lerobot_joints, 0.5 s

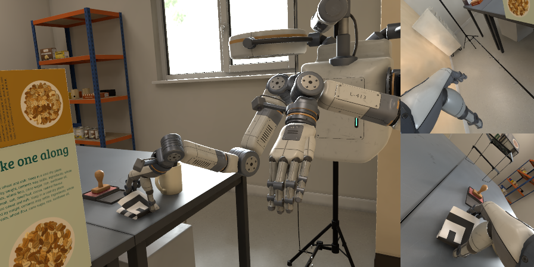R joints 33 14 18 78 -45 -96 61, 443 -492 773, -4 -19 -98, -10 -98 20, 92, tips 15 -6 124, 21 100 126, 4 102 126, -13 101 121, -28 101 104. L joints 77 13 -68 87 41 -93 63, 531 -16 890, 0 0 -100, -100 0 0, 96, tips 15 12 123, 21 -106 124, 4 -106 125, -13 -107 122, -28 -104 102. Torso joints 462. Camera 1153 202 1136, -82 -54 -17, -54 84 -7
{"right_j1.pos": 33.3, "right_j2.pos": 14.4, "right_j3.pos": 17.9, "right_j4.pos": 78.2, "right_j5.pos": -44.7, "right_j6.pos": -95.5, "right_j7.pos": 60.9, "right_grip.pos": 96, "right_thumb_x.pos": 14.9, "right_thumb_y.pos": -5.9, "right_thumb_z.pos": 124.5, "right_index_x.pos": 21.3, "right_index_y.pos": 100.4, "right_index_z.pos": 125.7, "right_middle_x.pos": 3.7, "right_middle_y.pos": 101.9, "right_middle_z.pos": 125.6, "right_ring_x.pos": -13.0, "right_ring_y.pos": 101.4, "right_ring_z.pos": 121.4, "right_little_x.pos": -27.5, "right_little_y.pos": 100.7, "right_little_z.pos": 104.1, "left_j1.pos": 77.2, "left_j2.pos": 12.6, "left_j3.pos": -68.1, "left_j4.pos": 87.1, "left_j5.pos": 41.5, "left_j6.pos": -92.8, "left_j7.pos": 63.4, "left_grip.pos": 100, "left_thumb_x.pos": 15.0, "left_thumb_y.pos": 12.0, "left_thumb_z.pos": 123.1, "left_index_x.pos": 21.1, "left_index_y.pos": -105.6, "left_index_z.pos": 124.2, "left_middle_x.pos": 4.0, "left_middle_y.pos": -106.2, "left_middle_z.pos": 125.3, "left_ring_x.pos": -12.6, "left_ring_y.pos": -106.9, "left_ring_z.pos": 121.5, "left_little_x.pos": -28.2, "left_little_y.pos": -104.4, "left_little_z.pos": 102.2, "t1.pos": 461.8}

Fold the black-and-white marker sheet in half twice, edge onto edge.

{"right_j1.pos": 34.1, "right_j2.pos": 14.4, "right_j3.pos": 20.1, "right_j4.pos": 76.7, "right_j5.pos": -42.1, "right_j6.pos": -95.5, "right_j7.pos": 59.9, "right_grip.pos": 81, "right_thumb_x.pos": 15.0, "right_thumb_y.pos": 1.7, "right_thumb_z.pos": 124.6, "right_index_x.pos": 21.3, "right_index_y.pos": 94.3, "right_index_z.pos": 125.9, "right_middle_x.pos": 3.7, "right_middle_y.pos": 94.8, "right_middle_z.pos": 125.6, "right_ring_x.pos": -12.2, "right_ring_y.pos": 91.9, "right_ring_z.pos": 121.4, "right_little_x.pos": -27.8, "right_little_y.pos": 93.9, "right_little_z.pos": 107.2, "left_j1.pos": 77.2, "left_j2.pos": 12.6, "left_j3.pos": -68.1, "left_j4.pos": 87.1, "left_j5.pos": 41.5, "left_j6.pos": -92.8, "left_j7.pos": 63.4, "left_grip.pos": 100, "left_thumb_x.pos": 15.0, "left_thumb_y.pos": 12.0, "left_thumb_z.pos": 123.1, "left_index_x.pos": 21.1, "left_index_y.pos": -105.6, "left_index_z.pos": 124.2, "left_middle_x.pos": 4.0, "left_middle_y.pos": -106.2, "left_middle_z.pos": 125.3, "left_ring_x.pos": -12.6, "left_ring_y.pos": -106.9, "left_ring_z.pos": 121.5, "left_little_x.pos": -28.2, "left_little_y.pos": -104.3, "left_little_z.pos": 102.2, "t1.pos": 461.8}
